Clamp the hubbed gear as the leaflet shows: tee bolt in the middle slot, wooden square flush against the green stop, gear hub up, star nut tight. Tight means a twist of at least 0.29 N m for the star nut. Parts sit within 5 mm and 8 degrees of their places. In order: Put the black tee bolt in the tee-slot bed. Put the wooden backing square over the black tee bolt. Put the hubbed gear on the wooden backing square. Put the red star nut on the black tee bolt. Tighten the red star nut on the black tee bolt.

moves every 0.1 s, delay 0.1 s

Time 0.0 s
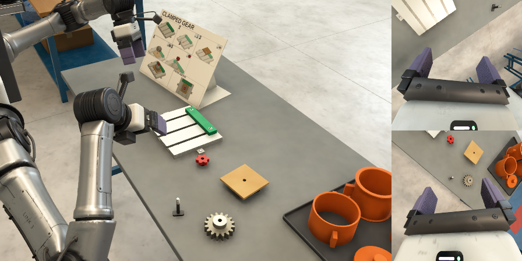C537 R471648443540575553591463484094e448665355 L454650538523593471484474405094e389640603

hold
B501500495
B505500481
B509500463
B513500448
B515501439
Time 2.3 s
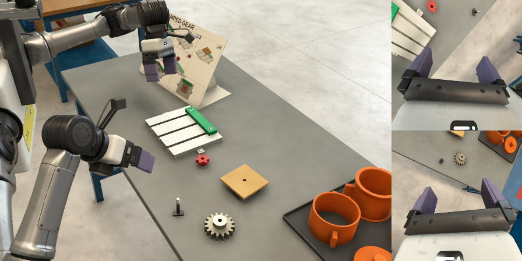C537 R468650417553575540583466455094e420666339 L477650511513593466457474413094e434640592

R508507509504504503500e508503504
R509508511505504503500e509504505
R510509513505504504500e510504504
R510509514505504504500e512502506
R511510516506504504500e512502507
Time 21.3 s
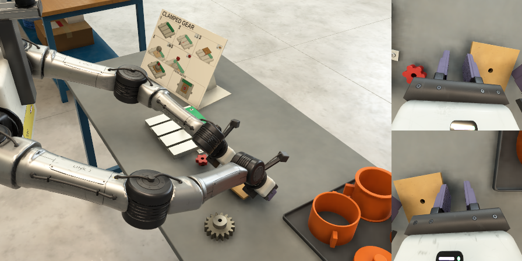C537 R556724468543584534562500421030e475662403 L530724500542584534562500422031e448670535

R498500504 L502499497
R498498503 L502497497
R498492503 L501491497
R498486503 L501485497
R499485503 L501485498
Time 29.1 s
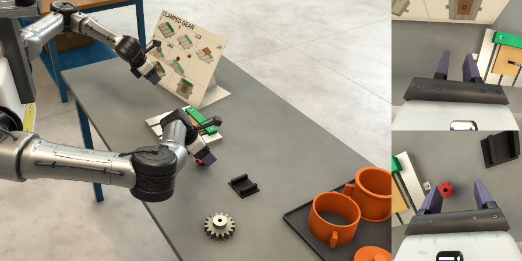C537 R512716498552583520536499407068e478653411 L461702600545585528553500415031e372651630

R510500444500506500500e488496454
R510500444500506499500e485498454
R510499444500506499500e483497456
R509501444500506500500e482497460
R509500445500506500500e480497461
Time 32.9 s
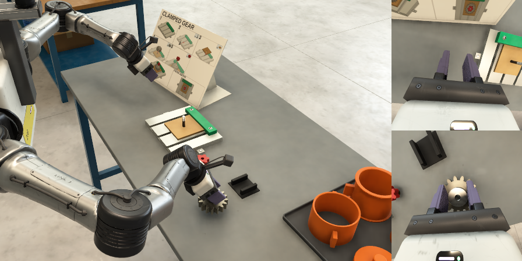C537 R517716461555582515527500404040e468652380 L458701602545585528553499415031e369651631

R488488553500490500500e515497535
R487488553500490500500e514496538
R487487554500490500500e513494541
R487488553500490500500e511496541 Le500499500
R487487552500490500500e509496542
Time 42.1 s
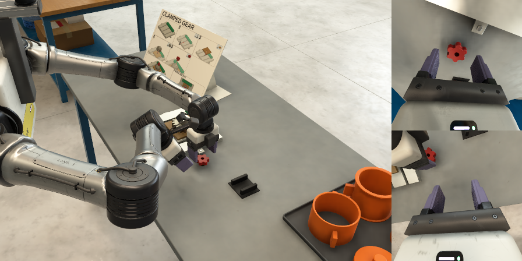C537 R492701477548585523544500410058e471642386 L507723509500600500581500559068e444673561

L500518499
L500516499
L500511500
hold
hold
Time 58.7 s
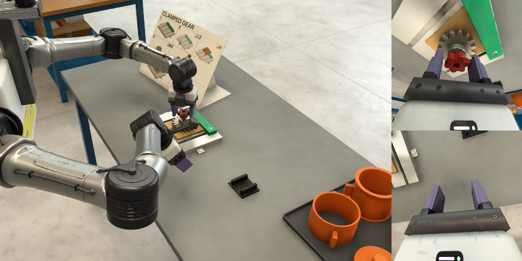C537 R492701477547585523544500410058e471643386 L491714554501600500599500483055e424666601

L499500500500440500500
L500500500500440500500
L500500499500439500500e500505498
L500500500500439501500
L500500500500440500500
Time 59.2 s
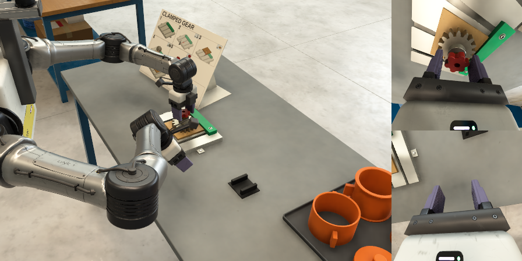C537 R492701477548585523544500410058e471642386 L490714554500600501559500581055e424670601

L500500500500440500500
L500500499500440500500e499505499
L500501499500440500500
L501500500500440500500
R500500500 L500500500500440500500
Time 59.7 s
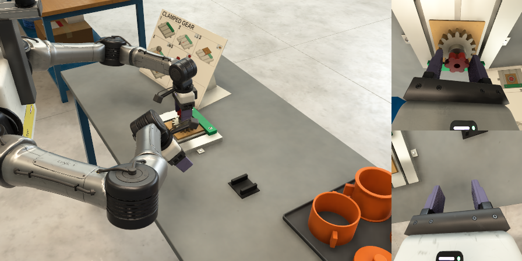C537 R492701477548585523544500410058e471643386 L490714554499600500454500589055e423673599

L500500499500440500500
L500500499500440499500e499508497
L500500500500439500500
L501500501500439500500
L501501500500444500483
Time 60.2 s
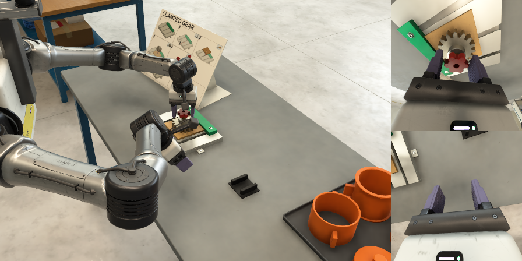C537 R492701477548585523544500410058e471642386 L490714553500600500400500498055e422678598

L500500500500465500500
L499500500500487500500
hold
hold
hold
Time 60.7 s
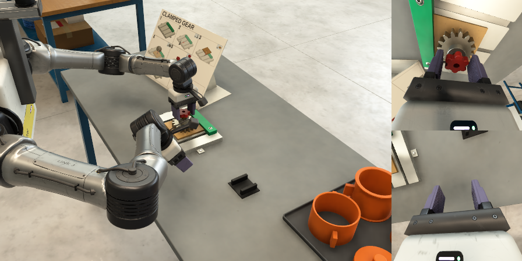C537 R492701477548585523544500410058e471642386 L490714554500600500415500447048e422682596

hold
hold
L500500500500504500494
L500500500500524500500e501492504
L500500500500547500500
L500500500500559500500
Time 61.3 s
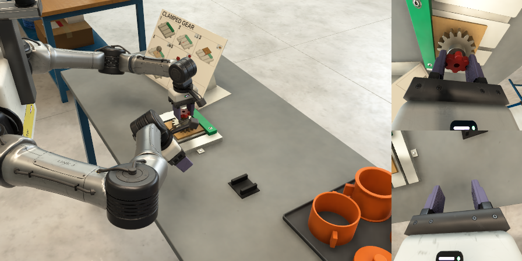C537 R492701477548585523544500410058e471643386 L490714554500600500409500459042e422680597

L500500500500560500500
L500500500500560500500
L500500500500560500500e501489504
L500500500500560500500
L500500500500561500500
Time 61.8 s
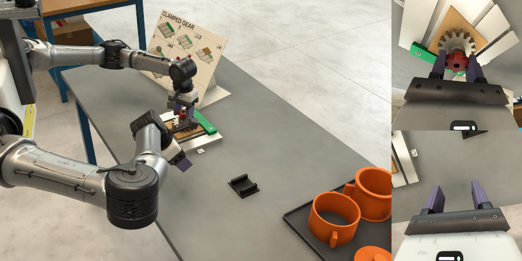C537 R492701477548585523544500410058e471643386 L490714554500600500422500562042e423675599

L500500500500561500500
L500500500500560500500
L500500500500560500500e501490503
L500500500500561500500
L500500500500561500500
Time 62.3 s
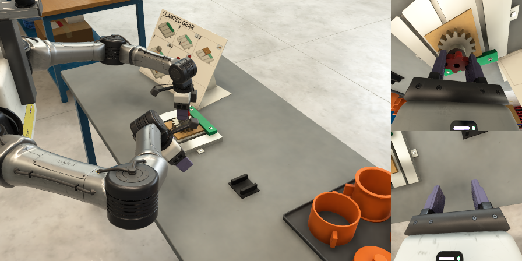C537 R492701477548585523544500410058e471643386 L490714554500600500521500598042e423671600

L501500500500561500500
L501500500500560500500
L501500500500560500500e501491502
L501500500500561500500
L501500500500561500500
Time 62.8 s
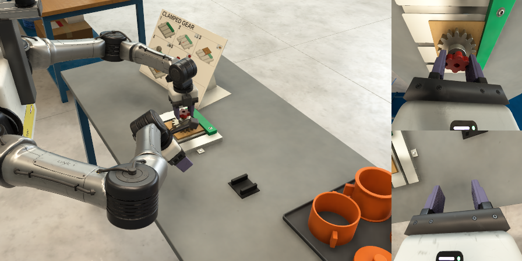C537 R492701477548585523544500410058e471643386 L490714554500600501597500524042e424667601

L500500500500560500500
L500500500500560499500
L500500500500561499500e500493502
L501500500500561500500
L501500499500560500500
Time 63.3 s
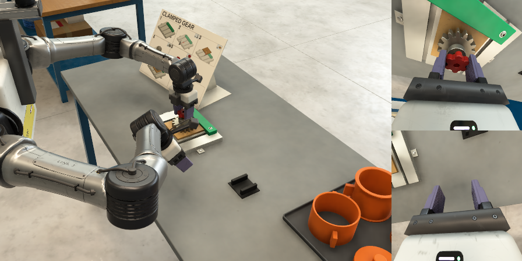C537 R492701477548585523544500410058e471643386 L491714554501600500564500423042e424664602

L500500499500560500500
L500500499500561500500
L500500499500557500512e501492501
L500500500500536500500
hold
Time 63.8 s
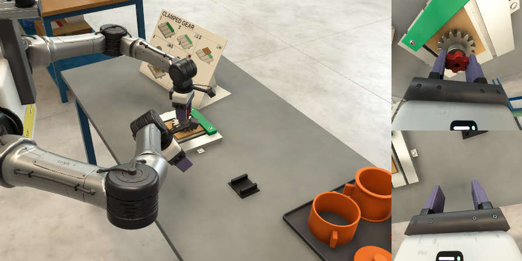C537 R492701477548585523544500410058e471643386 L491714554500600500461500408042e425662602

L500500500499502500500
hold
L500500500
hold
hold
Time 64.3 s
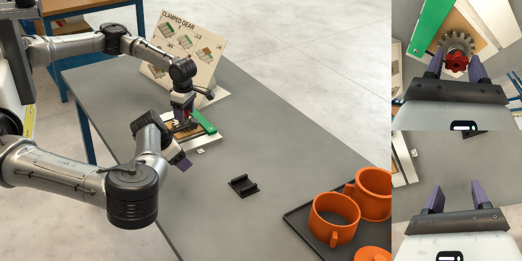C537 R492701477548585523544500410058e471643386 L491714554500600499451500413054e425661602

L500500500500475500500
L500500500500451500500
L500500500500441500500
L500500501501440500500
L500500501500440500500
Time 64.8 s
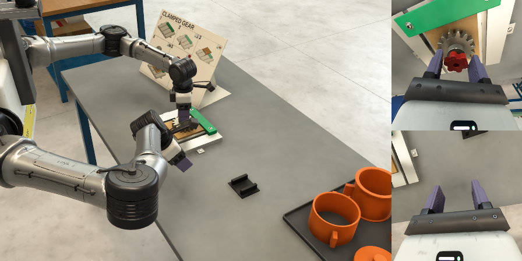C537 R492701477548585523544500410058e471643386 L491714554501600500516500401054e424663602

L500500500500440500500e500503499
L500500500500439500500
L500500500500440500500
L499501500500440500500
L499500500500440500500e500504499
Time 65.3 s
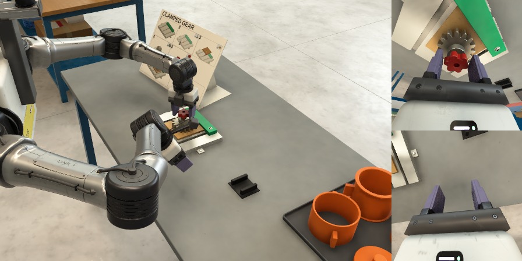C537 R492701477548585523544500410058e471643386 L491714554500600500596500471054e424666601

L500500500500440500500
L500500500500440500500
L500500500500440500500
L499500500500440500500e499505499
L500500500500439500500
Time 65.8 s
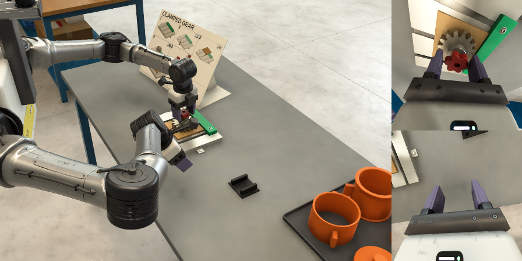C537 R492701477548585523544500410058e471643386 L490714554500600501569500572054e424669601

L500500500500439500500
L500500499499440500500
L500500499499440500500e499506499
L500501500500440500500
L500500500500440500500
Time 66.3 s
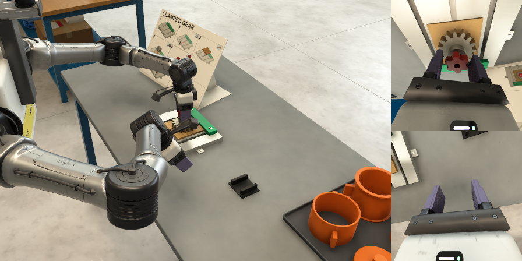C537 R492701477547585523544500410058e471643386 L490714554500600500465500594054e423673600

L500500499500440500500
L500500499500440500500e499508497
L501500500500440500500
L500500500500440500500
L500500500500440500500e499508497
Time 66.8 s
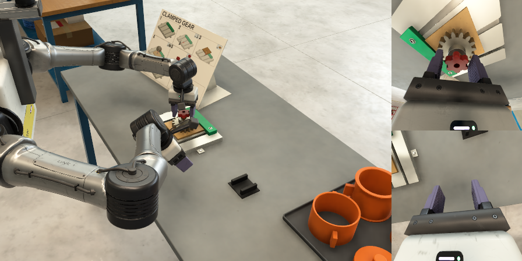C537 R492701477548585523544500410058e471642386 L491714554500600500401500511054e423677598

L500500500500444500489
L501500501500464500500
hold
L500500500500498500500
hold
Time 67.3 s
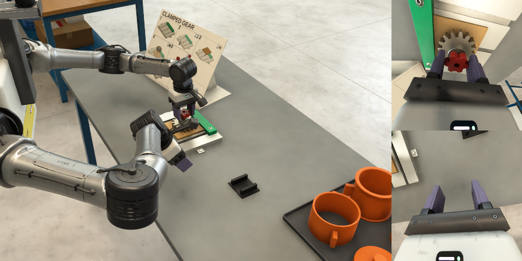C537 R492701477548585523544500410058e471643386 L491714554500600500414500448047e422681597

hold
L500501499500505500496
L500501499500525500500
L499501499500547500500
L499501500500558500500
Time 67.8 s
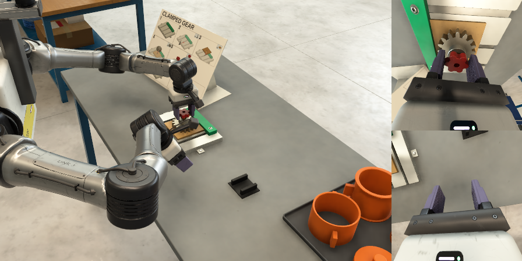C537 R492701477548585523544500410058e471643386 L491714554500600500404500470047e422680597

L499501500500560500500e501488505
L500501501500560501500
L500501501500560500500
L500501500500560500500
L500501500500560500500
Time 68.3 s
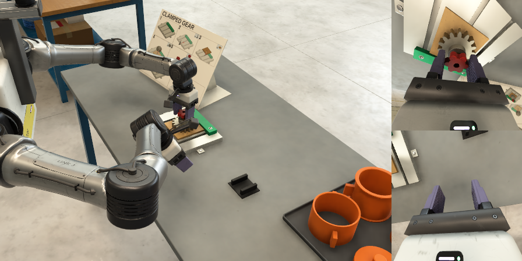C537 R492701477548585523544500410058e471642386 L490714554500600499430500572047e423675599

L500501500500561500500e502489503
L500501500500561500500
L500501500500560500500
L500501500500560499500
L500501500500560499500
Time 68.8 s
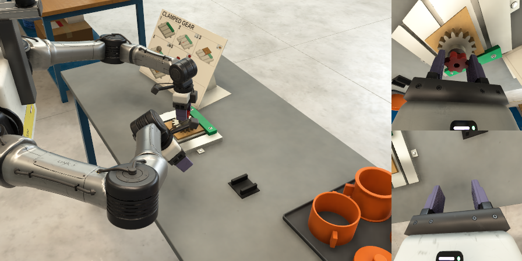C537 R492701477548585523544500410058e471643386 L490714554499600500533501594047e423671600

L500500500500560500500
L501500500501560500500e502491501
L501500500501561499500
L501501500500561499500
L501501500500560500500
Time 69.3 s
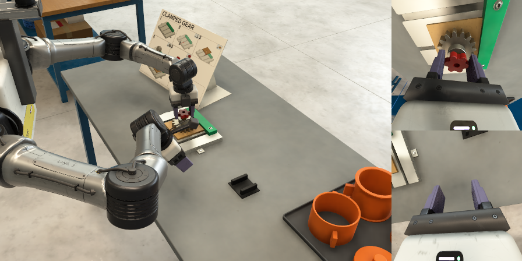C537 R492701477548585523544500410058e471643386 L490714554500600500599500512047e424667601

L501500500500560500500e501493501
L501500499500560499500
L500500499500560499500
L500500499500561499500
L501500499499561500500e501493501
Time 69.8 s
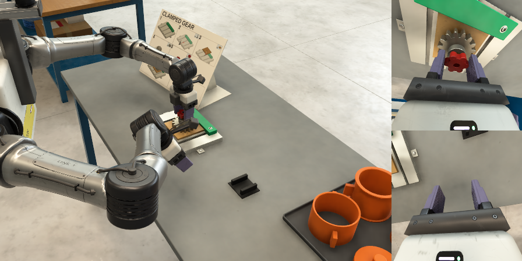C537 R492701477548585523544500410058e471643386 L491714554500600501555500417047e424664601

L501500499499560500500
L500500499500560500500
L500500499500556500510
L500500499500536500508
L500500500499514500500
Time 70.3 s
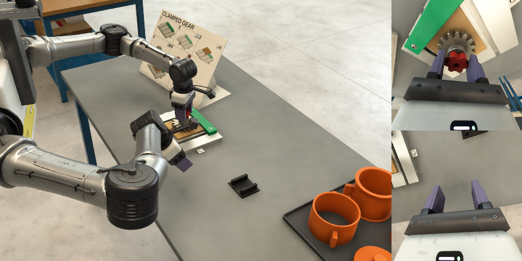C537 R492701477548585523544500410058e471643386 L491714554500600500455500411047e425662602

hold
hold
hold
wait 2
L500500500500478500500
L500500500500456500500e500500500
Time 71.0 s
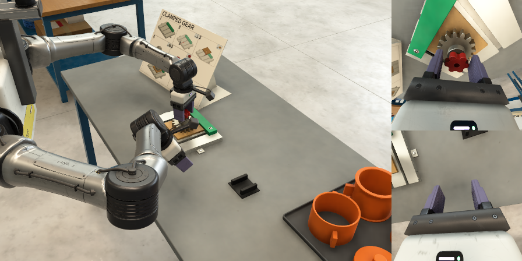C537 R492701477548585523544500410058e471643386 L491714554500600499451500413055e425662602

L500501500500447500500
L500500500500446500500
L500500500500446500500
L500500500501446500500
L499501501500446500500
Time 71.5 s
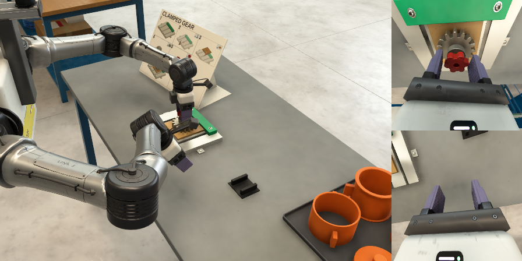C537 R492701477548585523544500410058e471643386 L491714554501600500538499407055e424664602

L500500500500446500500e499502500
L500500501500446500500
L500500500500446500500
L499501500500446501500
L499500499500446500500
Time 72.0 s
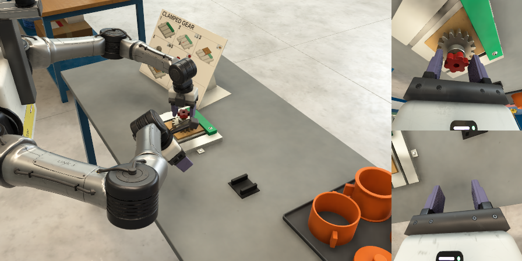C537 R492701477548585523544500410058e471643386 L491714554501600500598500482055e424666601

L500500500500446500500e500503499
L500500500500447500500
L500500500500446500500
L499500500500446500500
L499500500500446500500
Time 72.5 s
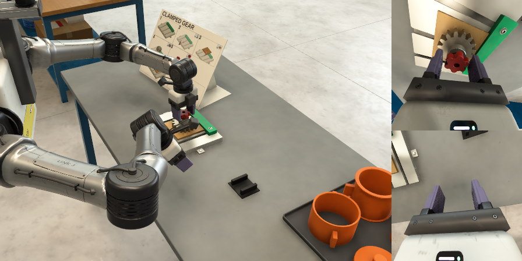C537 R492701477548585523544500410058e471642386 L490714554500600501569500572055e424669601

L500500500500446500500e500504499
L501500499500446500500
L500500499500447500500
L500500500500447500500
L500500500500446500500
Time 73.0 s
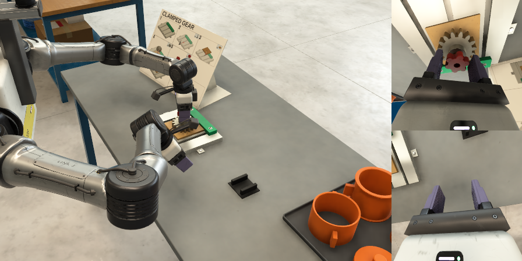C537 R492701477548585523544500410058e471643386 L490714554500600500477500597055e423672600

L501500500500446500500e499505498
L500500499500450500500
L500500499500468500500
hold
hold
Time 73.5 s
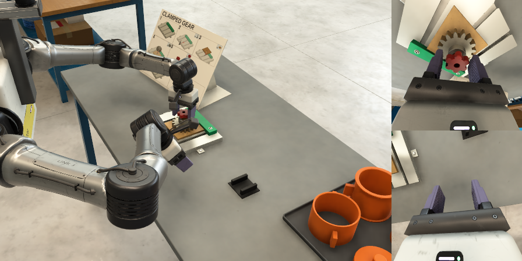C537 R492701477548585523544500410058e471642386 L490714553499600500411500546055e423676598

L500500501500500500477
hold
L500500500
hold
hold
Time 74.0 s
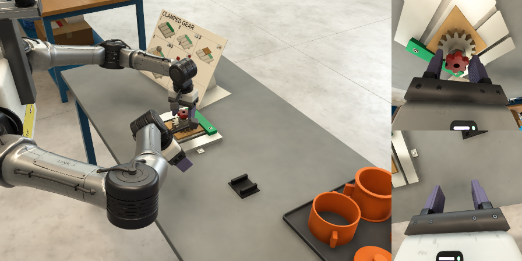C537 R492701477548585523544500410058e471642386 L490714554499600500410500544052e423676599

hold
hold
hold
L500500500500504500500
L500500500500522500500
L500500500499541500500
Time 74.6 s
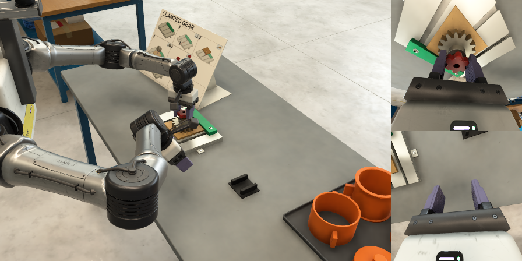C537 R492701477548585523544500410058e471642386 L490714554499600500411499546042e423676598

L500500500499551500500
L500500500500553499500e501492503
L500500500500553499500
L500500500500553500500
L500500500500553500500
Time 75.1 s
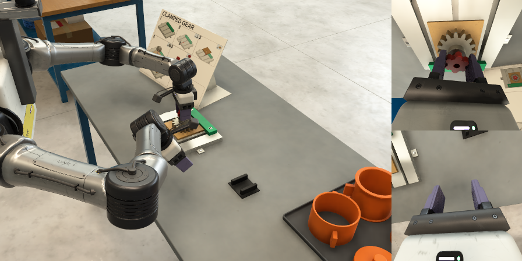C537 R492701477547585523544500410058e471643386 L490714554500600500478500598042e423673600

L500500500500553500500e502490502
L500500500499553500500
L501500500499553500500
L501500499500553500500
L501500499500553500500
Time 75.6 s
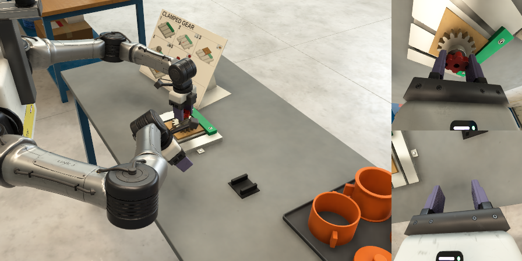C537 R492701477548585523544500410058e471643386 L490714554500600501569500573042e423669601

L500500499500553500500
L500500499500553501500
L500500499500553501500e501493501
L500500499500553500500
L500500499500554500500
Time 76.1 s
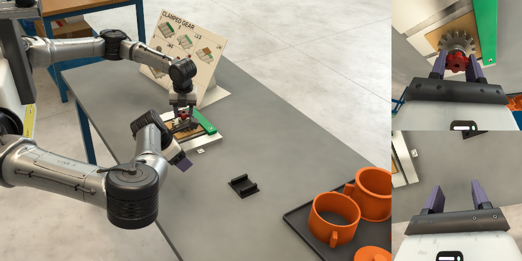C537 R492701477548585523544500410058e471643386 L491714554500600501599500485042e424666601

L500500499500554500500
L500500499500554500500e501493501
L500500499500554500500
L500500499500554500500
L500500499500553500500
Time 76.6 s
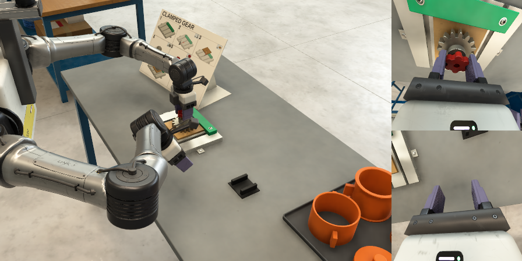C537 R492701477548585523544500410058e471643386 L491714554501600500544500410042e424663602

L500500499500545500500
L500500499500534500500
L500499500500520500500
hold
hold
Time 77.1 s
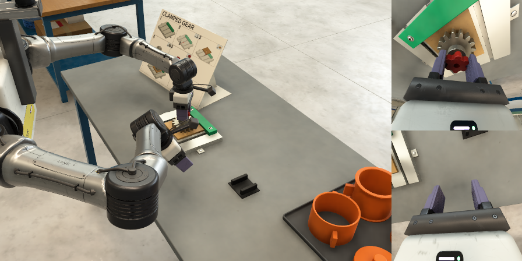C537 R492701477548585523544500410058e471643386 L491714554500600500479500402043e424663602

hold
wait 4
L500499500500516500500
L500499500500527500500e501495500
L500499500500522500500
hold
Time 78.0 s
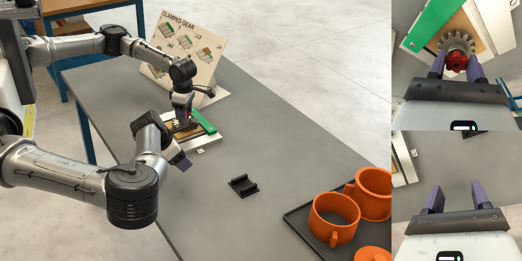C537 R492701477548585523544500410058e471642386 L491714554500600500461500408046e425662602

L500499500
hold
L500499500500502500513
hold
hold
hold
